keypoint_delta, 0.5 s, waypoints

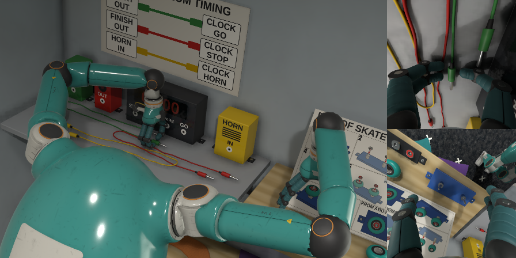R 378 906 1145, -1 100 0, -100 -1 -9, 126, tips 0 -75 146, 12 74 147, -12 74 147. L -47 1048 1596, 6 100 -3, 51 -1 86, 27, tips 0 23 130, 12 -20 131, -12 -22 131. Base. Camera 1051, 4 52 85, 100 -8 0

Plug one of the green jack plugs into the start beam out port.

R500500500 L499506498494500490506500511t500493500i500502500m500510499
